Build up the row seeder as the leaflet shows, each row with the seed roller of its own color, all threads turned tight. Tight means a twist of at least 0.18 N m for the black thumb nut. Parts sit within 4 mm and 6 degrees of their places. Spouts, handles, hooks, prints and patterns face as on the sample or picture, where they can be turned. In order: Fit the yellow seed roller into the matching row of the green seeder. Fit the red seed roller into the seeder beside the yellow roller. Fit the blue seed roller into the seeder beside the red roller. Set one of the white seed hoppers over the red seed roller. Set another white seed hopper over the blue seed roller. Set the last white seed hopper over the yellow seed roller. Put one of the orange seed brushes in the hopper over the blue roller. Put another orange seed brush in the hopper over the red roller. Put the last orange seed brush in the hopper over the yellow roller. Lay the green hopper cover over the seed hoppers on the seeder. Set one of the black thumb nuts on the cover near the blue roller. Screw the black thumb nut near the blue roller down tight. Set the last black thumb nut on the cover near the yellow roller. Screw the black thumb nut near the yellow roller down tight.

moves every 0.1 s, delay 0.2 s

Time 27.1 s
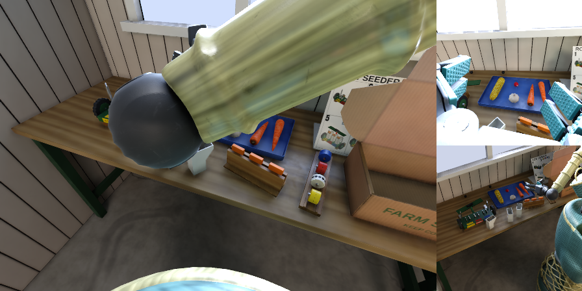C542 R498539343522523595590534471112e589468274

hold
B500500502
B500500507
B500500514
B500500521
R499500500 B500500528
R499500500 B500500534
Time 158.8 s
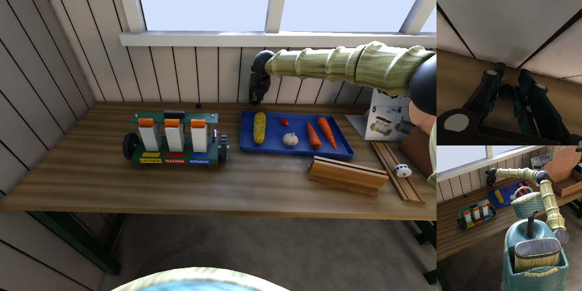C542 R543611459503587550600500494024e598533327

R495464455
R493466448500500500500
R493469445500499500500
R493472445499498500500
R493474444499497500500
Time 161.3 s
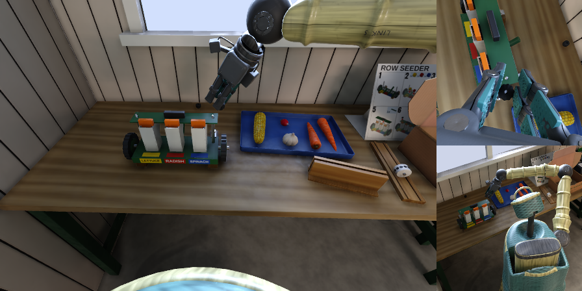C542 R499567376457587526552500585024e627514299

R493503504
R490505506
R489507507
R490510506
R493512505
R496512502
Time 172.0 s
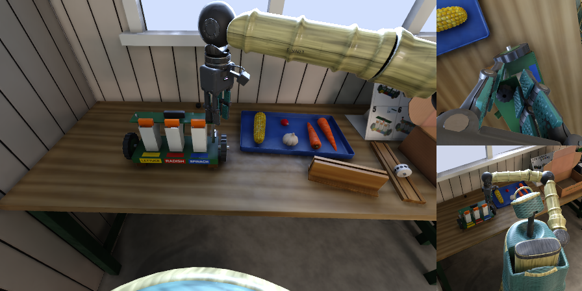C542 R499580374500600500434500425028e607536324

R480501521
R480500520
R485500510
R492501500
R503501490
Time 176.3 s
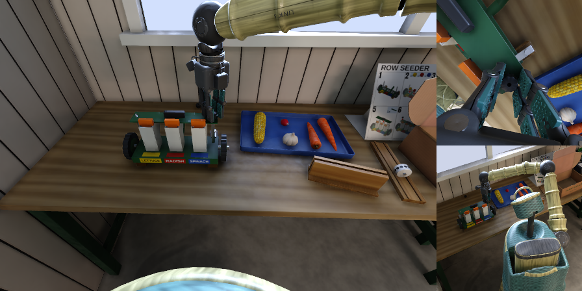C542 R495580378500600500580500560024e589495308

R501499500500555499500e470471481
R501499500500555499500
R501499501500556499500
R501499501500555499500
R501499501500555499500e462476479
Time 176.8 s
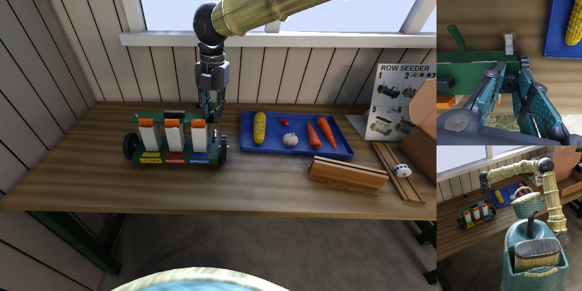C542 R495580378499600500590501456022e577482299

R501499501500555499500
R501499501500553499500
R501499501501533499500
R501499501501514499500
hold
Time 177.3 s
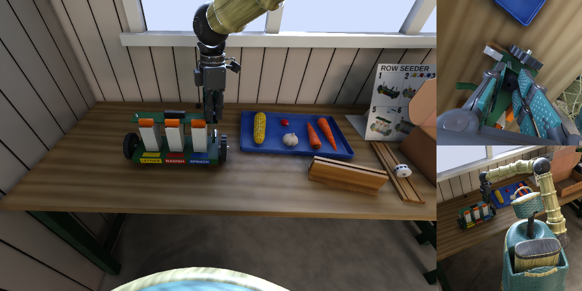C542 R495580378499600499516499401022e559471290

hold
R501499501500502500510
R501499501500502500507
hold
hold
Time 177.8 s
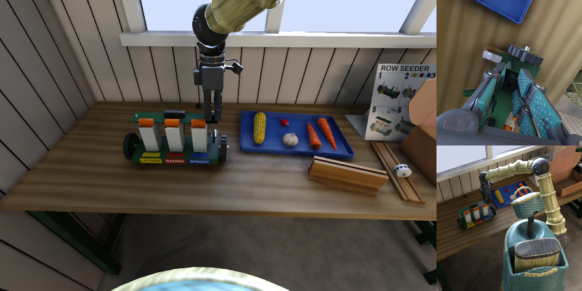C542 R495580378500600500506500400022e557470288

R498499500
R499497500
R499492499e507501500
R500482499e519504502
R500475500e528506505
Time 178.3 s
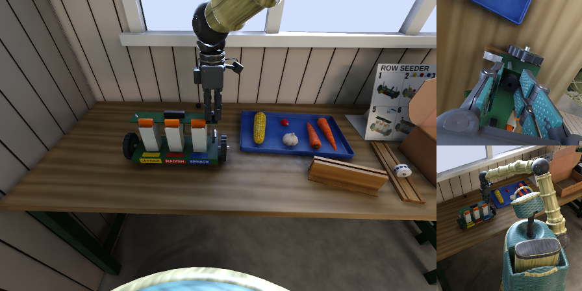C542 R495580378500600500504500400029e556470288

R500476500e527507507
R500482499e522507507
R500491500e512505504
Re504503502
R500500500
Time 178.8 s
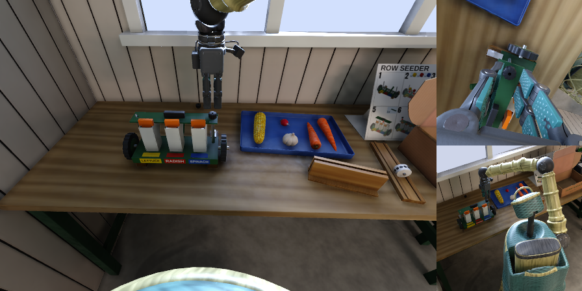C542 R495570378500600500504500400029e568473290

hold
hold
B500500510
R499500500 B500500528
R497500500 B500500546
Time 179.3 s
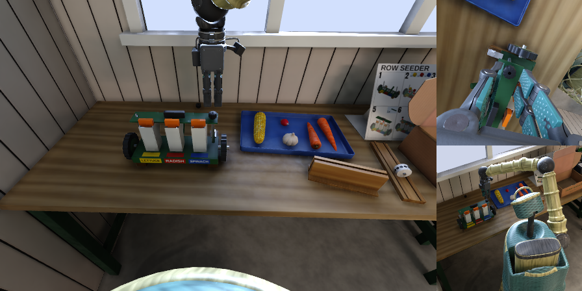C542 R495568378500600500504500400029e569473291

B500500555
R498500500 B500500553
B500500543
B500500525
R502500499
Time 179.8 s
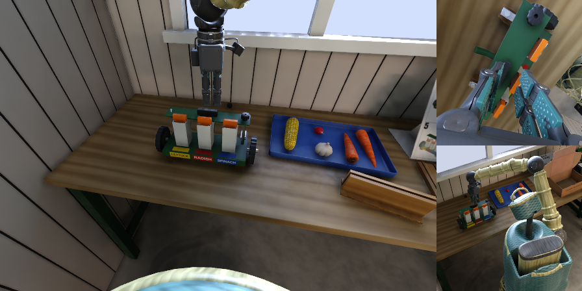C542 R494568378500600500504500400029e570473289

R503499499
hold
hold
hold
R500500500
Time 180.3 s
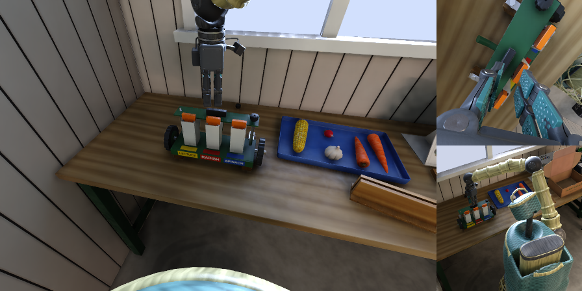C542 R495568378500600500504500400029e569473290

hold
hold
hold
R501498504e504504504
R503497509500498500500e510509509
R507495521502494500500e515516516
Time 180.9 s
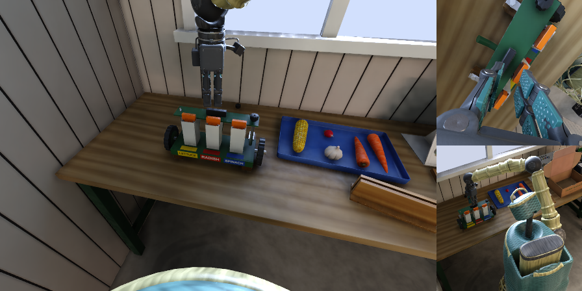C542 R495568378500600500504500400029e569473291

R512495535505488500526e514519519
R516502547508477498500e513522522
R519512554511468497500e515526525
R520527555512465496500
R519539549512467495500
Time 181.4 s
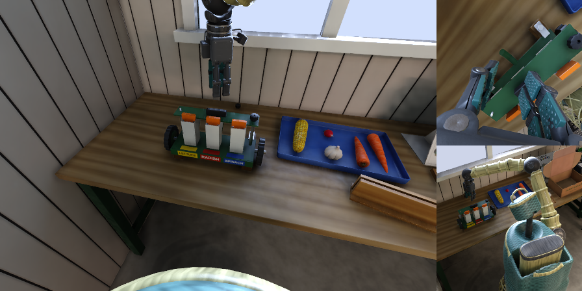C542 R500567396500600508530508405055e576482299

R517547544512470494500
R515550540511472493500
R516551540511472492500
R517548543512471490500
R518538549513469488500
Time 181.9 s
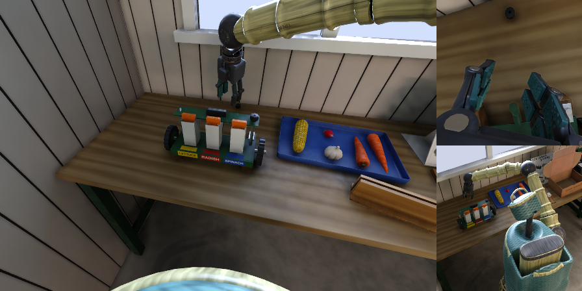C542 R510590421500596528578517440055e583499313

R519527554513468487500
R519513555511472488500e500530517
R517503550510478489500
R510500534507486493500
R504503518504493496500
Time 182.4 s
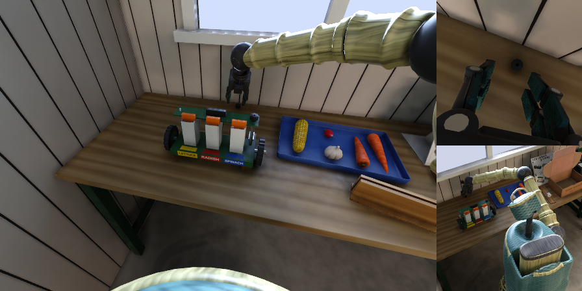C542 R520605448500589546599505491055e585518324

R501503507
R500500502
hold
hold
R501505501
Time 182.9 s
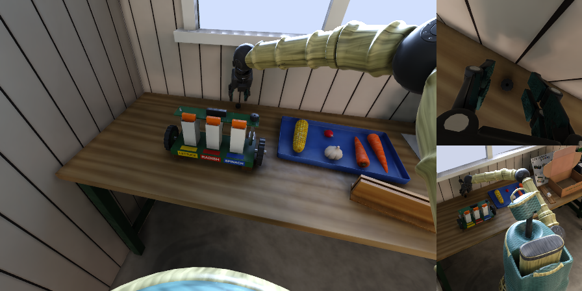C542 R522606455500587550600500501055e584524328

R501510503
R502515504
R501517505
R501516505
R500513504
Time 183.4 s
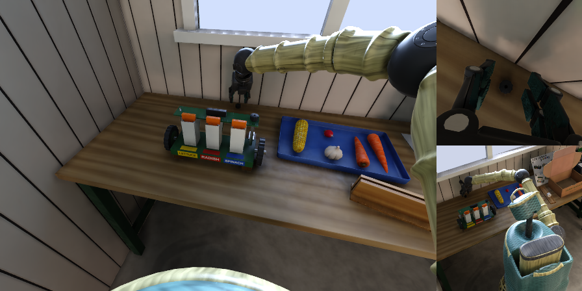C542 R523610456500587550600500501055e584526329

R500508503
R499505502
hold
hold
R500499499500500500462
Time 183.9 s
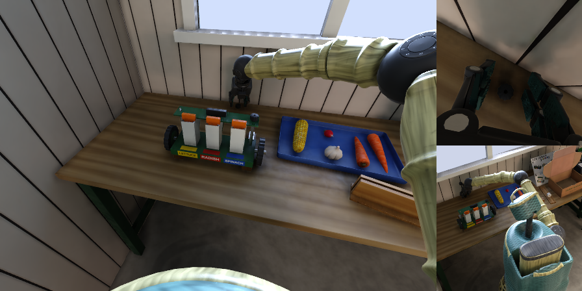C542 R523616459500587550600500501055e583530331

R500500499
hold
hold
hold
hold
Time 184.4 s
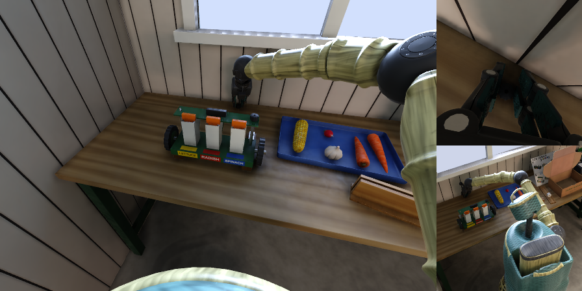C542 R523616458500587550600500501025e583530331

R500498500
R499495500
R499488499500499500500
R497482496499496499500
R491478487495488497500
R484477477492479494500
R477476467490471493500
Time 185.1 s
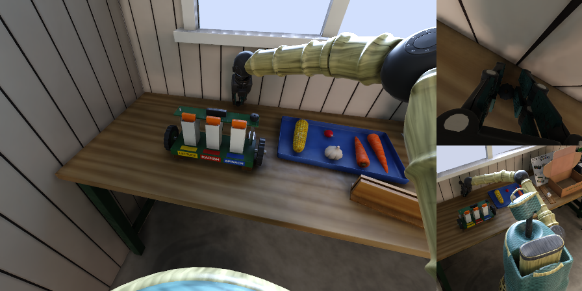C542 R522612458499587549600499503025e584528330

R472476461489466493500
R469475458490463495500
R468473456490463497500
R467472455491463499500e504498498
R466470456493463500500e502499499
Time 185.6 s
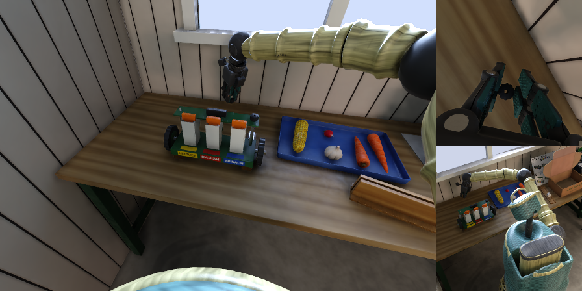C542 R512600443489594533587493549025e589526327

R466468456494463502500e502502500
R468467458494464504500
R468465458495464506500
R467465458496463507500
R469468460497463509500
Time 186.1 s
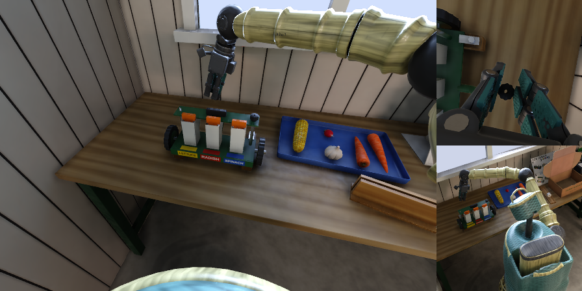C542 R493582417474596506531502595025e591526327

R471471462498464511500
R475477467499468513500
R479485473499473512500
R485496481499480509500
R490506489500488506500
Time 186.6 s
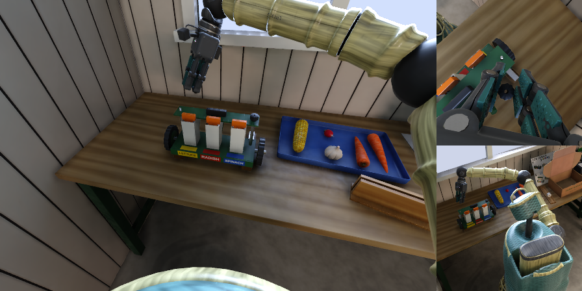C542 R478567398463591484471505596025e590532330

R496508495500494503500
R499505499
hold
R500501500
hold
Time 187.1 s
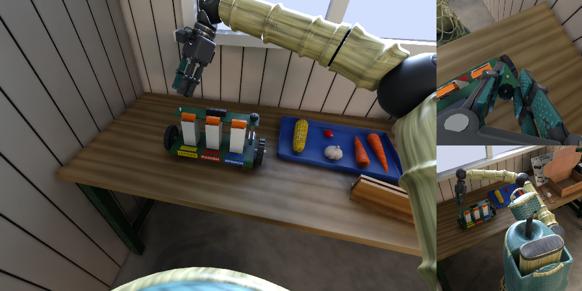C542 R472567391458586473447501585025e589539332

hold
R496502497
R492503495
R489505494
R489507493
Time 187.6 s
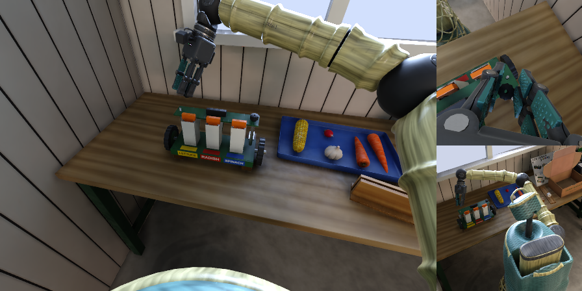C542 R472567391458587473447501585025e589539332

R490510494500500501500
R492512495
R495512497
R498511498
R499510500
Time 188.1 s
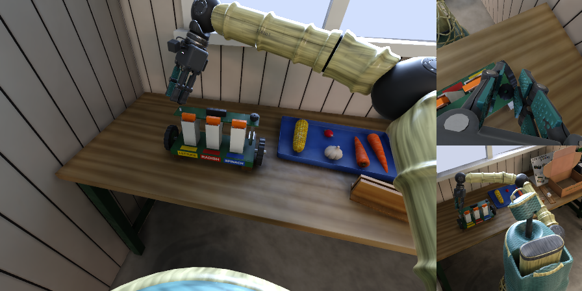C542 R467572388457586473447500585025e588541333

R500508500
R500507500
R500506500
hold
hold
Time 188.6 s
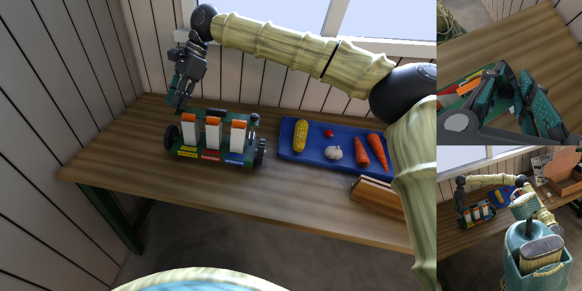C542 R466577387457586473447500585025e588544334

R501503500500500500510
R501503500500500500509
hold
R500500500
R500497500
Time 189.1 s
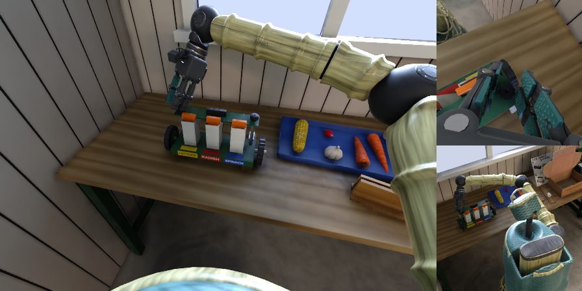C542 R466577387457586473447500585035e588544334

R500494500
R501489501502499498500
R502484501505498494500
R502485501509496489500
R502492500513493484500
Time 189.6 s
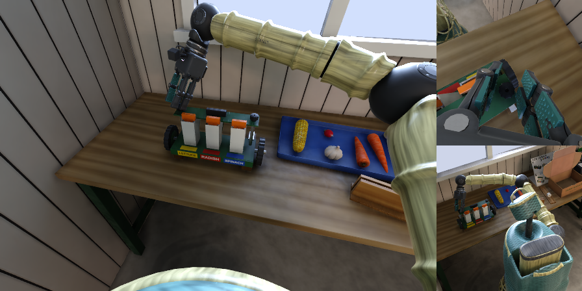C542 R466575388458587473446500584035e588542334

R501500500515492480500e476459490
R501506500515492480500
R500508500513494483500
R501507501509496488500
R501504500505497493500
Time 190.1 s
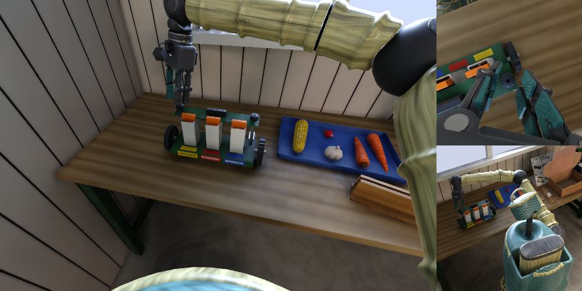C542 R468572388488599492436499577035e577524330

hold
hold
hold
hold
hold
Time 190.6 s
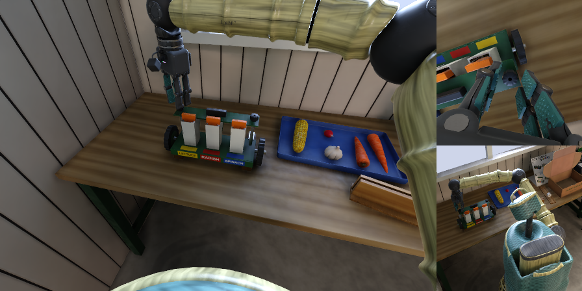C542 R468574388500600500433500574035e573519328

R499506500
R498511501500500499494
R499512501
R499509500500500500500
R501505498
R504502498
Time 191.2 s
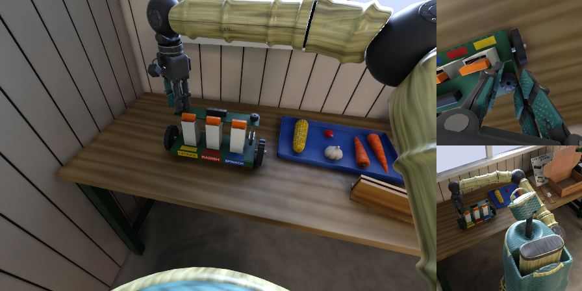C542 R468578389500600500433500574028e572521329

R511500505
R516500513
R511499514
R500499508
R487499496
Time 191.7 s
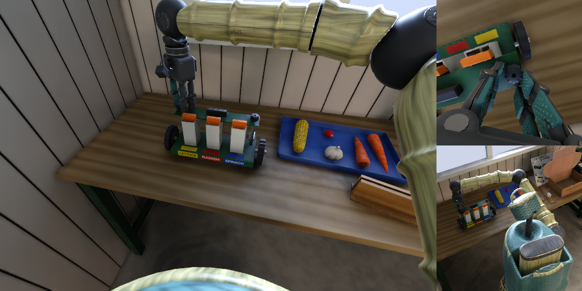C542 R472580392500600500433500574029e575522329

R481500486
R477500482
R478500482
R488500486
R500500493
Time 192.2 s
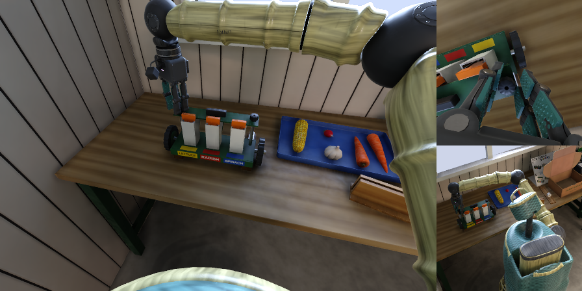C542 R465579387500600500433500574029e571522330

R512500504
R518500513
R522500517
R521500518
R511499514
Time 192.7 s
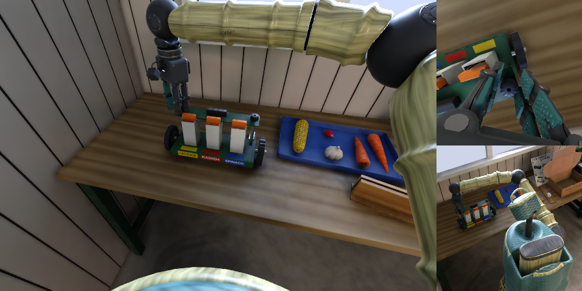C542 R468580388500600500433500574029e573522329

R499499507
R488500496
R481501487
R477501482
R478501482
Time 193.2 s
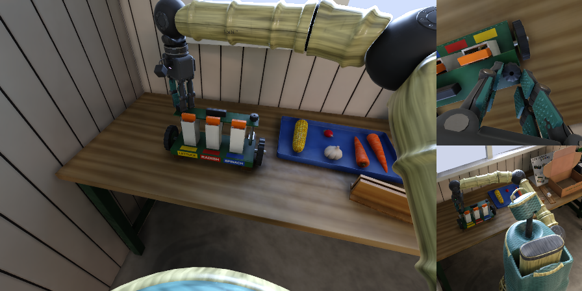C542 R469580391500600500433500574029e573523330

R487501486
R500500493
R512500504
R519499513
R522500517
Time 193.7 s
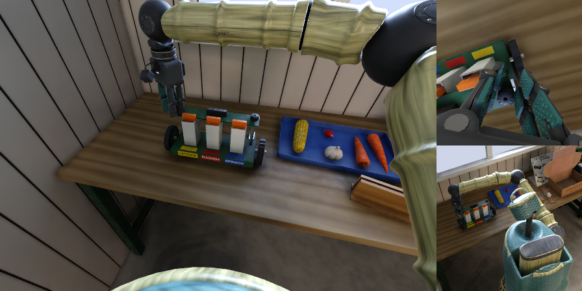C542 R464580384500600500433500574029e571521330

R521500518
R511499514
R499499507
R487500496
R481501486
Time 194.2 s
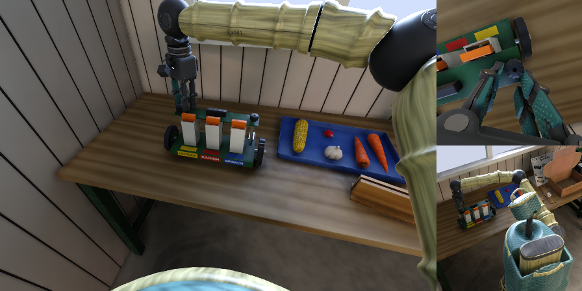C542 R472580393500600500433500574029e575523330

R477501482
R478501483
R488501486
R499500492
R511500504
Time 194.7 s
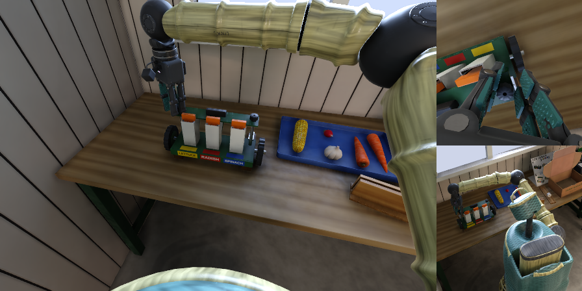C542 R463580385500600500433500574029e570522330

R519500513
R522500518
R521500518
R511499514
R500499507
